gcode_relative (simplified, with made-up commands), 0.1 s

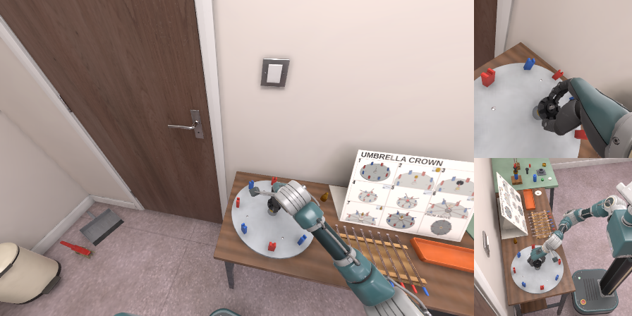R 513 5 80, 0 1 -100, 99 16 0, 48, tips 15 15 124, 24 78 126, 6 78 125, -10 43 56, -22 42 51. Base. Camera 132 26 638, 70 26 -67, 34 -94 0

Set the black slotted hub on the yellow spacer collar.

G91 G1 X0.0 Y0.1 Z-3.8 A0.0 B0.0 C0.0 S33.4
